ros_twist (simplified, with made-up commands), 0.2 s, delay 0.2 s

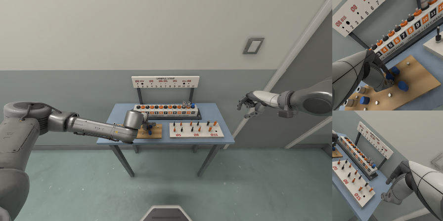R 510 -358 231, 19 7 -98, 92 34 21, 17, tips 15 28 134, 17 73 135, 7 47 80, -11 44 72. L 588 128 21, 3 0 -100, -100 -1 -3, 6, tips 16 -35 134, 17 -68 136, 7 -47 79, -11 -44 71. Base. Head 0 43. Camera 137 -1 594, 72 0 -69, 0 -100 0

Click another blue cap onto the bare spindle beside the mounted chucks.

right_twist: {linear: {x: 0.000, y: 0.000, z: 0.000}, angular: {x: 0.00, y: 0.00, z: 0.00}}
right_gripper: {position: 0.017}
right_thumb: {thumb_x: 0.000, thumb_y: 0.000, thumb_z: 0.000}
right_index: {index_x: 0.000, index_y: 0.000, index_z: 0.000}
right_middle: {middle_x: 0.000, middle_y: 0.000, middle_z: 0.000}
right_ring: {ring_x: 0.000, ring_y: 0.000, ring_z: 0.000}
left_twist: {linear: {x: 0.000, y: -0.003, z: 0.054}, angular: {x: 0.00, y: 0.00, z: 0.00}}
left_gripper: {position: 0.000}
left_thumb: {thumb_x: 0.000, thumb_y: 0.000, thumb_z: 0.000}
left_index: {index_x: 0.000, index_y: 0.000, index_z: 0.000}
left_middle: {middle_x: 0.001, middle_y: -0.001, middle_z: -0.013}
left_ring: {ring_x: 0.000, ring_y: 0.000, ring_z: -0.014}
cmd_vel: {linear: {x: 0.000, y: 0.000}, angular: {z: 0.00}}
head: {pan: 0.00, tilt: 0.00}
